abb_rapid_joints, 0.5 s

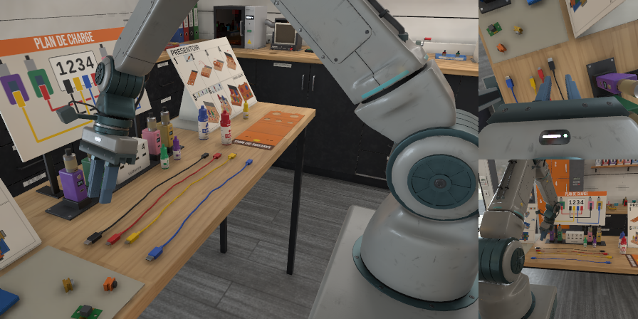R joints 2 39 -2 98 32 46 -107, 609 48 78, 7 36 -93, 98 -18 0, 28. Torso joints 551. Base. Camera 114 460 427, 39 -82 -42, -90 -43 0
MoveAbsJ [2.2,38.8,-1.8,97.8,32.4,45.5,-106.6], vmax, fine, tool0;
g_MoveTo 27.8;
Set_torso [551.2];
Set_base [0.0,0.0,0.0];

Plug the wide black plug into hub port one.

MoveAbsJ [0.7,41.2,0.8,96.8,29.9,46.0,-111.0], vmax, fine, tool0;
Set_base [0.1,0.0,0.0];
